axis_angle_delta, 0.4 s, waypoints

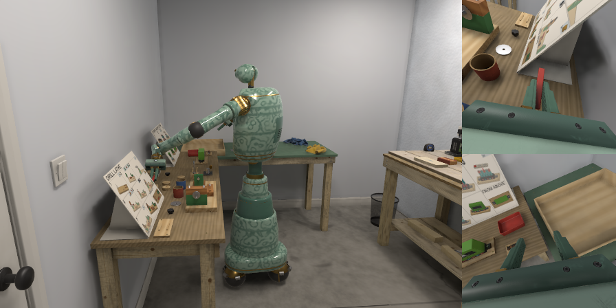R 442 -395 202, 75 16 -64, 21 -98 0, 58. L 386 652 89, -33 75 -57, 91 42 2, 12. Base. Camera -585 1955 619, 35 -90 -24, -93 -36 -1

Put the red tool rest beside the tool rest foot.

right position: 0.0 0.0 0.0
left position: -10.4 -6.0 6.3; rotation: 0.23 0.73 0.64 0.6; gripper: 0.0
base: 0.0 0.0 0.0
